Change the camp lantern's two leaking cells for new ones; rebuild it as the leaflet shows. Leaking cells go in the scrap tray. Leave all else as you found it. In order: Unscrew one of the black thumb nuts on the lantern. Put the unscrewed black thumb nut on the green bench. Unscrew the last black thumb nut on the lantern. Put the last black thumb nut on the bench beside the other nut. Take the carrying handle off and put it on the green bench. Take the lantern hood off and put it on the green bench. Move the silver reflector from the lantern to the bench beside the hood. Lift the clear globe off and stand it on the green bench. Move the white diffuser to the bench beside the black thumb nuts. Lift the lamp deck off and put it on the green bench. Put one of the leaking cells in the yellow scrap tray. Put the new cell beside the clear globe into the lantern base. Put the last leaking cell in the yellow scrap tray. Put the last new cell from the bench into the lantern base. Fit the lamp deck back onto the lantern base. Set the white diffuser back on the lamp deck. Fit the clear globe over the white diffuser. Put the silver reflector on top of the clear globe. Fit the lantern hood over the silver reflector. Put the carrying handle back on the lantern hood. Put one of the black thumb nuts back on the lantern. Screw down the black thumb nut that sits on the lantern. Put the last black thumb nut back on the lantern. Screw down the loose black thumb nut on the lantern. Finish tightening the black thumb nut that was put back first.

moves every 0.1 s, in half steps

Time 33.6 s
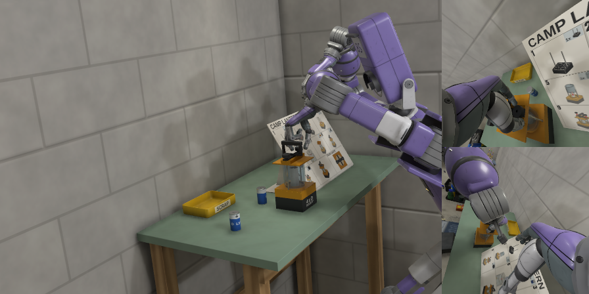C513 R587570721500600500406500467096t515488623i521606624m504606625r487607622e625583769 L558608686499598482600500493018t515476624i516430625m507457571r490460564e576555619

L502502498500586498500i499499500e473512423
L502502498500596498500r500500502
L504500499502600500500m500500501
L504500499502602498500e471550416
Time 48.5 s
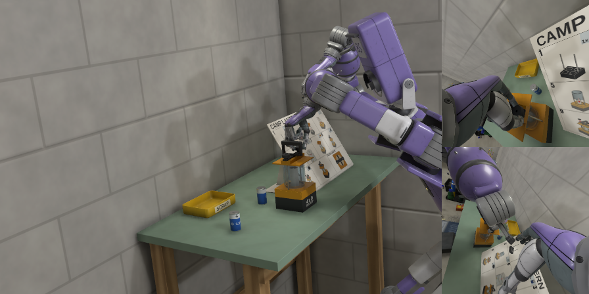C513 R587570721500600500406500467096t515488623i521606624m504606625r487607622e625583769 L558607685503599483599500516011t515472625i516435625m506457567r490460560e578555622

Lt500501500i500498501
Lt500501500i500497501
Lt500503500i500496500
Li500498500
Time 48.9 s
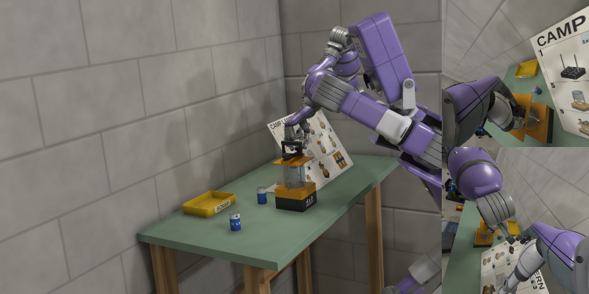C513 R587570721500600500406500467096t515488623i521606624m504606625r487607622e625583769 L558607685503598483599500516016t515475625i516431625m506457568r490459560e578555622

Lt500503500m500500501r500500501
L502500500500508500500i500499500m500500504r500500503
L502500500500532500500m500500505r500500504
L502502500500560500500i499499500m500500503r500500504e484496448
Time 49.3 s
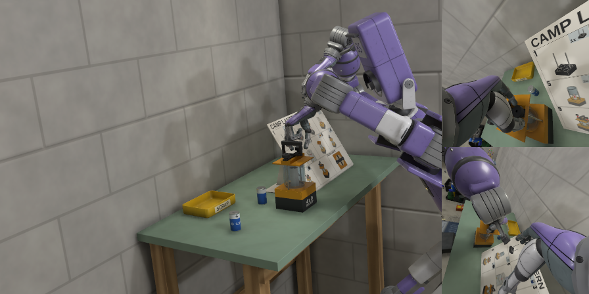C513 R587570721500600500406500467096t515488623i521606624m504606625r487607622e625583769 L558607686500598483600500499019t515477625i516430625m506457572r490460564e577555620

L502502498500584500500m500500502r500500503
L504500499500596500500
L504500499500602498500m500499502e468536409
L503502497500602498500
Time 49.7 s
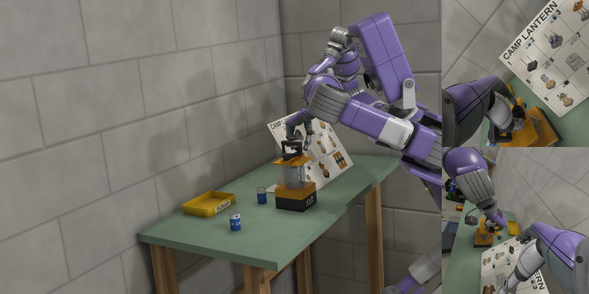C513 R587570721500600500406500467096t515488623i521606624m504606625r487607622e625583769 L559607685488598486575500433019t515477625i515429626m506457574r490460566e571558603

L501502496500604498500
L500500498500600500500e476562440
L500500498502586500500
L500500498502564498500t500495500i500505500
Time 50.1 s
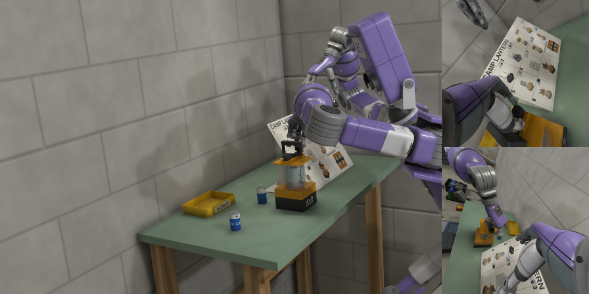C513 R587570721500600500406500467096t515488623i521606624m504606625r487607622e625583769 L559608685482598497516500401019t515477625i515429626m506456574r490460566e566570590

L500502500500536498500t500490500i501510500
L498500500500506498500t500492500
L500500502500470500500t500495499i500505499m500500499
L500500502500438500500t501491497i501509497m500500497r500500497e515450515
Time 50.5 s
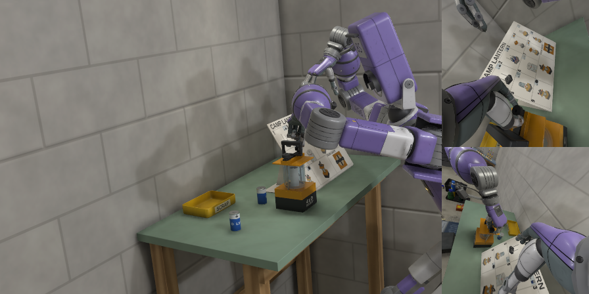C513 R587570721500600500406500467096t515488623i521606624m504606625r487607622e625583769 L559608685483598497516500401011t515471625i516435626m506456574r490460566e566573589

L500500502500416500500t501486495i501513495
L498498502500404500500t502487496m500500497r500500497
L498496502500396500500t502486496i502515495m500500497r500500497e529436574
L496496501500394500500m500500497
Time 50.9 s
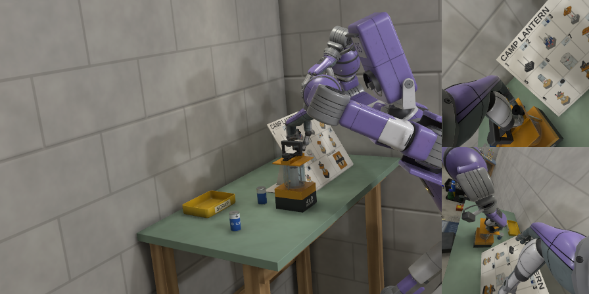C513 R587570721500600500406500467096t515488623i521606624m504606625r487607622e625582769 L558608685490599486581499441009t516470624i515435625m506456570r490460561e571559600

L496496501500398502500t501486496m500500497r500500497
L498496502500400502500m500500497r500499497e534474589
L498498500500414502500
L498498500500436502500t500491498i501510498r500500499
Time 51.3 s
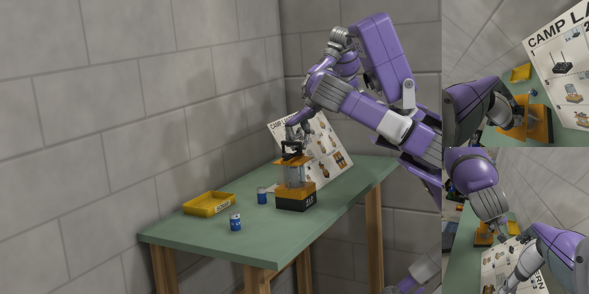C513 R587570721500600500406500467096t515488623i521606624m504606625r487607622e625583769 L558608685501598483600500506010t516470624i515436625m506456567r490459558e577554618

L498496500500464500500t500498500i500502500m500500501r500501501
L500498500500496500500t500501500i500499500
L502500498500532500500i500498500
L502500498500562500500t500501499i500498499m500500501r500500501e484496448
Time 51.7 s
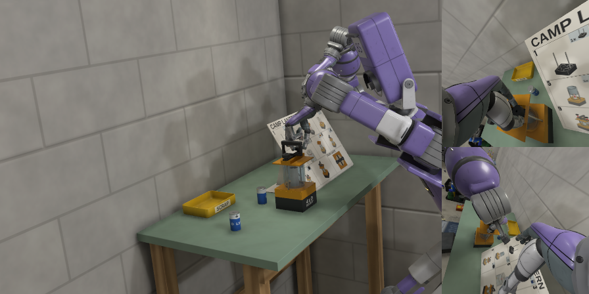C513 R587570721500600500406500467096t515488623i521606624m504606625r487607622e625583769 L558607685500598483600500499013t516473624i515434625m507456568r490460559e577554619

L502500498500584500500t500502500i500498500
L504500499500598500500t500504500i500496500
L504502499500604498500i500497500e468534409
L502502498500602498500m500500501r500500501
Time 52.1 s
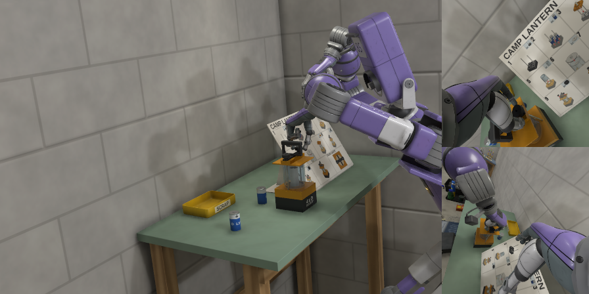C513 R587570721500600500406500467096t515488623i521606624m504606625r487607622e625583769 L559607685489598486575499434018t516476624i515430625m507456568r490460560e572558602

L502502498500604500500m500501503r500500504
L502502498502600500500m500501504r500500505
L500502498502586498500t499501500
L500500498502566498500t499496500i500503500m500500503r500500503e488542479
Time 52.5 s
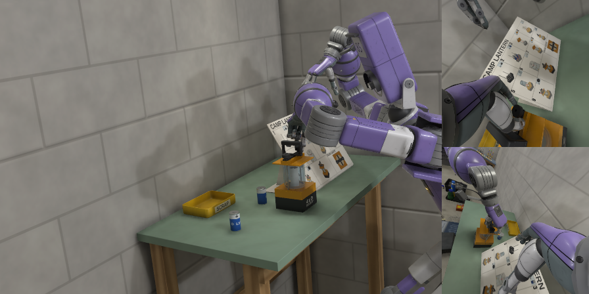C513 R587570721500600500406500467096t515488623i521606624m504606625r487607622e625582769 L559608685483598497516500401018t515477624i515430625m507457572r490460565e566571590

L500500500500536498500t499490500i500508500
L500500500500504500500t500488500i501511500r500500501
L500500502500470500500t500499500i500502500
L500500502500440500500t501495498i501504498m500499499r500500499
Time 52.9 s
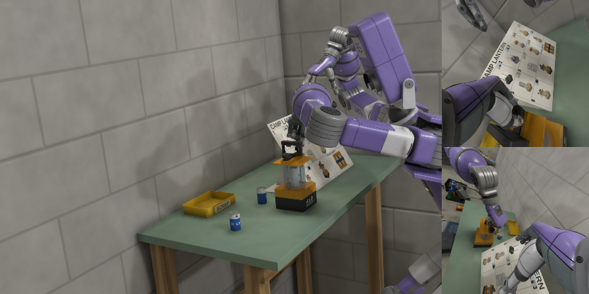C513 R587570721500600500406500467096t515488623i521606624m504606625r487607622e625583769 L559607685483598496522500402011t514472625i515434626m507457574r490460566e566571589

L500500502500416500500t502490496i501510496m500500497r500500497
L498500502500402500500t503487496i502512496e525434554
L497498503500396500500m500500497r500500497
L498496502500396500500t502488497i502513497m500500497r500500497
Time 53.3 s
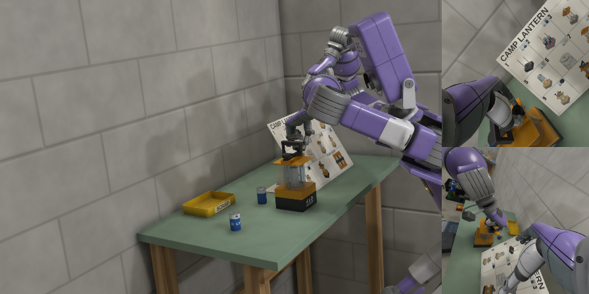C513 R587570721500600500406500467096t515488623i521606624m504606625r487607622e625582769 L559608685491599486581499442009t515470624i516435625m507457570r490460562e571559600

L496496501500396502500m500500497r500500497
L496498501500402502500m500500497r500500497
L498498500500416502500
L498498500500436502500t501491498i501507498
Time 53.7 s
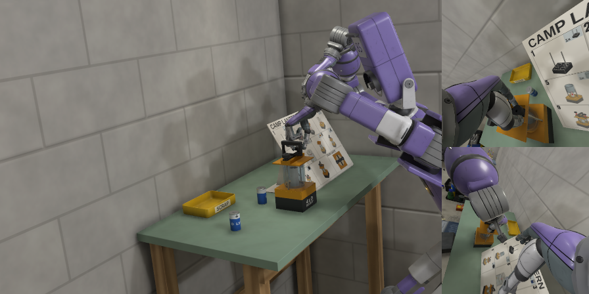C513 R587570721500600500406500467096t515488623i521606624m504606625r487607622e625582769 L558607685501599483600500505010t515471624i516436625m507456567r490460559e577555618

L498498500500464500500t500498500i500502500m500500501r500500501
L500498500500496500500t500501500i500499500
L502500498500532500500i500498500
L502500498500560500500t500501500i500498500
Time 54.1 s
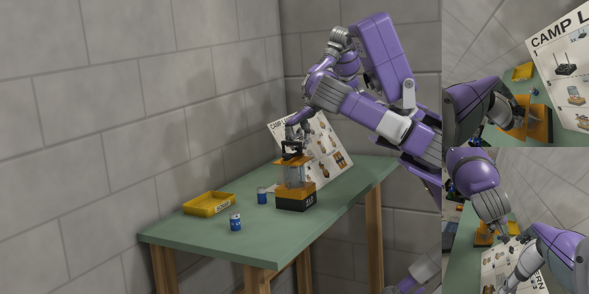C513 R587570721500600500406500467096t515488623i521606624m504606625r487607622e625582769 L558607685500599483600500499013t515473625i516434625m507457568r490460560e577555619

L502500500500582500500t500502500i500498500e478506430
L504502501500598500500t500504500i500497500
L504502499500604500500
L503502497500606500500t500503500m500500502r500500502e470548412
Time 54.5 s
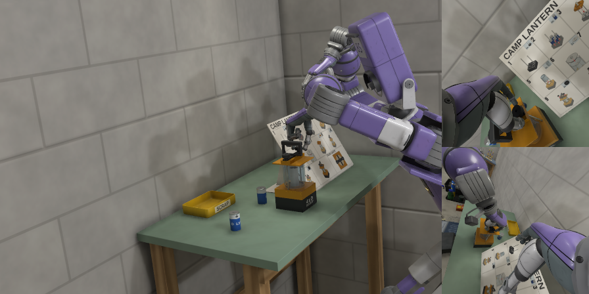C513 R587570721500600500406500467096t515488623i521606624m504606625r487607622e625583769 L559607685488598486574500433018t515476625i516431625m507457568r490460560e571559603

L503502497500604498500t500501500i499499500m500500504r500500504
L503500497500598498500m500500505r500500504
L500500498502586498500i499499500r500500503
L498500500502564498500t500495500i499504500m499500503r500500502e488542479
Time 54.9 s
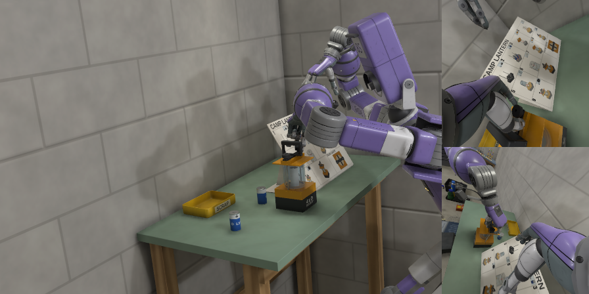C513 R587570721500600500406500467096t515488623i521606624m504606625r487607622e625583769 L559608685483598497516500401019t515477625i515430625m507457573r490460565e566572590

L500502500500538498500t500489500i500510500
L500500500500504500500t500495500i500506500
L500500502500468500500t501494498i501506498m500500499
L500500502500440500500t501489496i502510496m500500497r500500497
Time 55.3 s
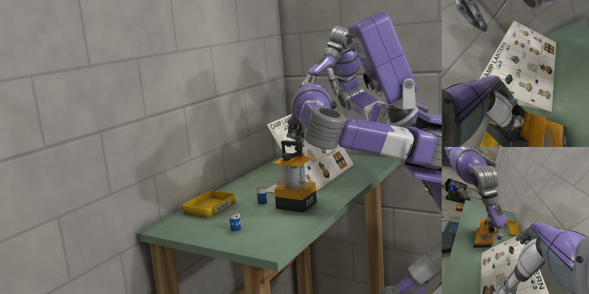C513 R587570721500600500406500467096t515488623i521606624m504606625r487607622e625583769 L559608685483598496522500402010t515471624i515435625m506457574r490460566e566572589

L500500502500416500500t502485496i502514496
L500496502500402500500m500500497r500500497e525432554
L498496502500396500500t502487496m500500497r500500497
L496496501500396502500m500500497
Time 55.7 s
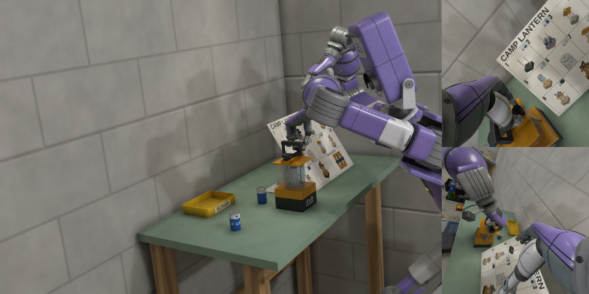C513 R587570721500600500406500467096t515488623i521606624m504606625r487607622e625583769 L559608685491599486581499441009t516470624i516435626m506457569r490460561e570560600

L496496501500396502500m500500497r500500497e534458591
L498498502500400502500
L498498500500416502500m500500497r500499497
L498498500500436500500t501491498i501508498m500500498r500500499
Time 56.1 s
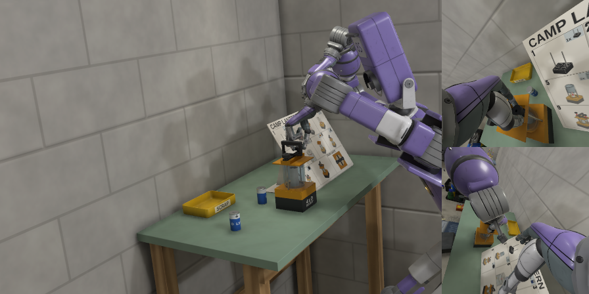C513 R587570721500600500406500467096t515488623i521606624m504606625r487607622e625582769 L558607685501598483600500506009t516471624i516436625m506457566r490459558e577555618

L498498500500466500500t500498500i500502500m500500501r500500501
Lt500501500i500499500
L500498498500498500500t500501500i500498500
Lt500501500i500498500
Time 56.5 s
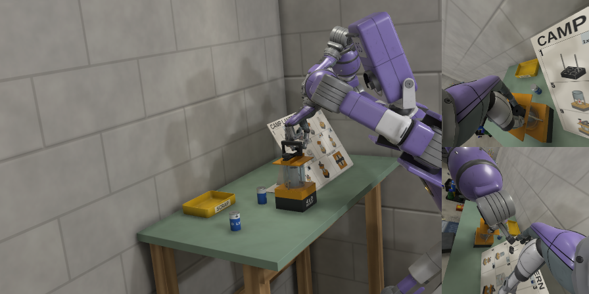C513 R587570721500600500406500467096t515488623i521606624m504606625r487607622e625582769 L558607685503599483599500516013t516473625i516434626m506457567r490459559e578555622

Lt500502500i500498500
Lt500504500i500496500m500500502r500500502
Lr500501504
Li499497500m500499503r500501505
L500500500500502500500m500500505r500500504
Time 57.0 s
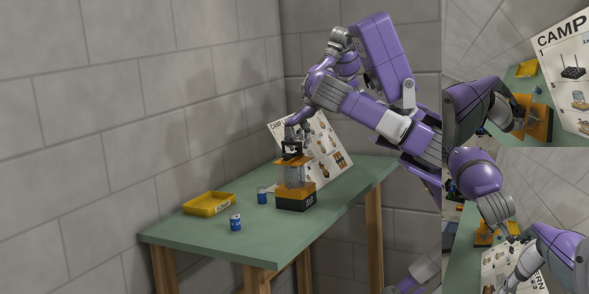C513 R587570721500600500406500467096t515488623i521606624m504606625r487607622e625582769 L558607685503599483599500516019t515477625i516430626m506456570r490460563e578555622

L502500500500522500500m500500502e498494481
L502500500500550500500m500500502
L502500500500576500500m500500502r500500501
L502502498500594500500e472514418
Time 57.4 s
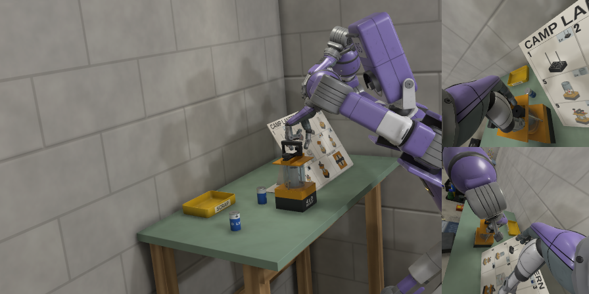C513 R587570721500600500406500467096t515488623i521606624m504606625r487607622e625583769 L558607685497598483599500483019t515477625i515429626m506457573r490460565e575555614

L502502498500602500500
L504500499500602498500
L504500499500602498500e472552420
L501502496502604498500
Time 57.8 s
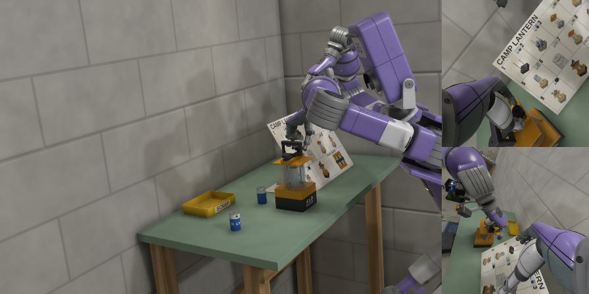C513 R587570721500600500406500467096t515488623i521606624m504606625r487607622e625583769 L559607685486598489559499419019t515477625i515429626m506457574r490460566e569563596

L501502496502592498500
L498500498502574498500t500498500i500503500
L500500500500548500500t499492500i500509500
Lt500488500i501513500
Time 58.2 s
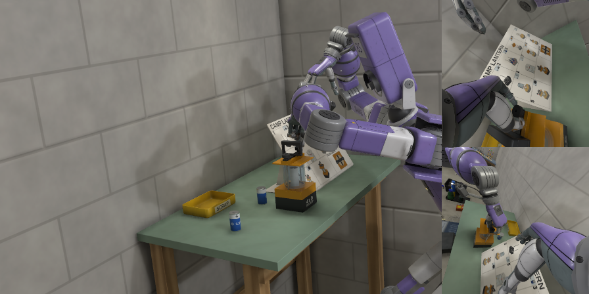C513 R587570721500600500406500467096t515488623i521606624m504606625r487607622e625583769 L559607685482598499508500400015t515474625i515432626m506457574r490460566e565574589

L500500502500482500500t500495499i500506499m500500499
L500502502500450498500t501492497i501509496m500500497r500500498e512458509
L500502502500426498500t502486495i502514494r500500497
L498498502500406500500m500500497r500500497
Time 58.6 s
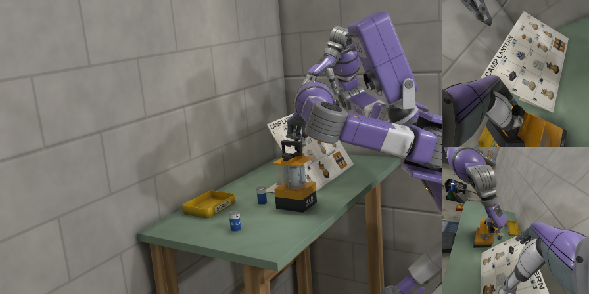C513 R587570721500600500406500467096t515488623i521606624m504606625r487607622e625583769 L559608685485599493538500408009t514470624i515435625m506457572r490460564e567567591

L498496502500398502500m500500497r500500497
L498496502500396502500m500500497r500500497e532442582
L496496501500398502500m500500497r500500497
L496496499500398502500i502513496m500500497r500499497
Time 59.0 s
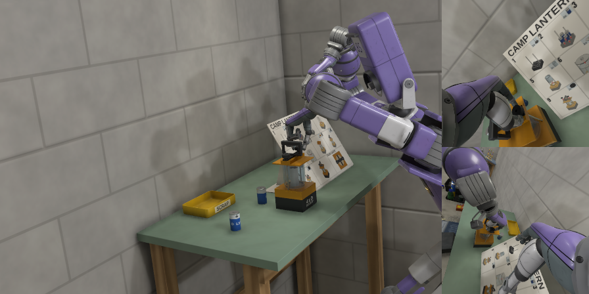C513 R587570721500600500406500467096t515488623i521606624m504606625r487607622e625582769 L558607685493598484592500460009t515471624i515436625m507456568r490460560e573556608

L498496500500408500500e532482582
L498498500500426500500t501489497i502511497m500500498r500500498
L498498500500454502500t500495499i500505499m500500499r500501500
Lt500501500i499500500m500500501r500501501
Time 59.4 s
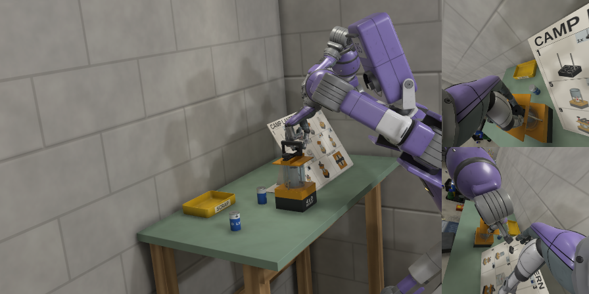C513 R587570721500600500406500467096t515488623i521606624m504606625r487607622e625583769 L558607685502599483599500511010t515471624i516436625m507456566r490459558e578554621

L500498498500518500500t500501500i499499500m500500502
L502498498500550500500t500501500i500498500
L502500500500576500500t500501500i500498500e479502436
L504502501500592500500t500503500i500497500
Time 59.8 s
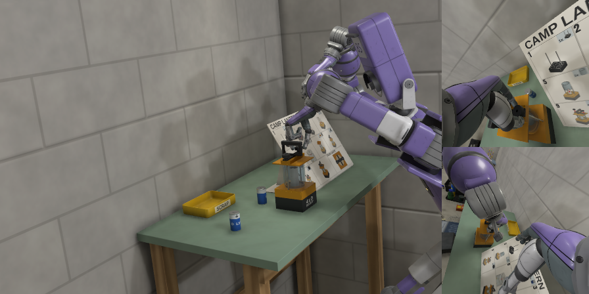C513 R587570721500600500406500467096t515488623i521606624m504606625r487607622e625583769 L558607685497598483598500483014t516473624i515433625m507456567r490460559e576554614

L504502499500602500500
L503502497500604498500t500502500m500500501r500500501e468544411
L502502498500604498500i500499500m500500502r500500504
L502500498500604500500t500501500i500499500m500501504r500500505
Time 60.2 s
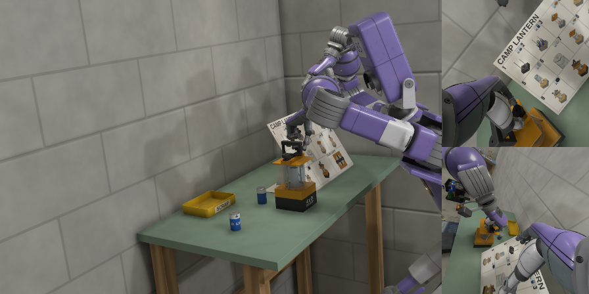C513 R587570721500600500406500467096t515488623i521606624m504606625r487607622e625582769 L559607685486598489559499420017t515476624i515431625m507456568r490460561e569562596

L502502498502594500500i500499500r500500505
L500502498502576498500t500498500i500501500m500500505
L500502498500548498500t500492500i500507500r500500502e493528486
L498500500t500488500i501512500
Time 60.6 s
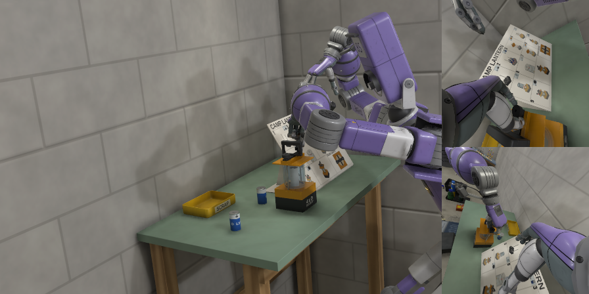C513 R587570721500600500406500467096t515488623i521606624m504606625r487607622e625583769 L559608685482598498508500400014t515474624i515432625m507457574r490460566e566573589

L500498502500482500500t500498500i500502500
L500500502500450500500t500495498i501506498m500499498r500499499
L500500502500424500500t501489496i502511496m500500497r500500497
L498498502500408500500t502486496i502513496m500500497
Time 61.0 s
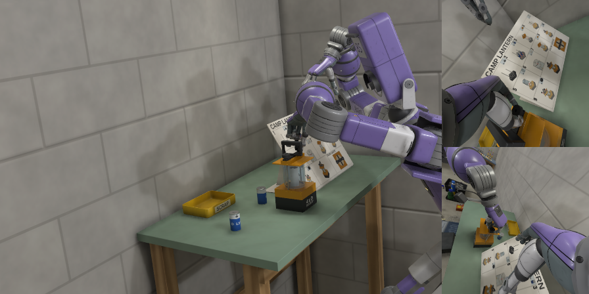C513 R587570721500600500406500467096t515488623i521606624m504606625r487607622e625583769 L559608685484598493539499408010t515471624i516435625m507456573r490460565e568567592

L498498502500400500500t502486496i502514496m500500497r500500497
L498496502500398500500i501514496m500500497r500500497e530446580
L498496502500398502500m500500497r500500497
L496498501500398502500m500500497r500500497
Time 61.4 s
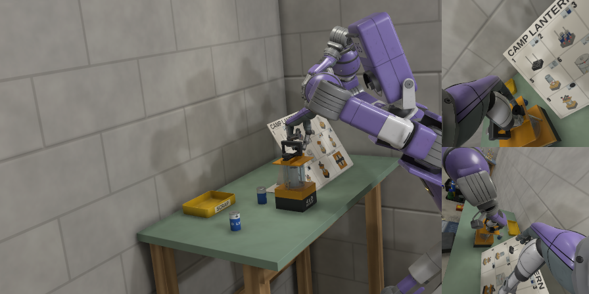C513 R587570721500600500406500467096t515488623i521606624m504606625r487607622e625582769 L558607685494598484591499460009t515470624i515435625m507456569r490460561e573556608

L498498502500408502500
L498498500500424502500t501488497i502511497m500500498r500500498
L498498498500452502500t501495499i501505499m499500500r500499500
Lt500501500i500499500m500500501r500500501
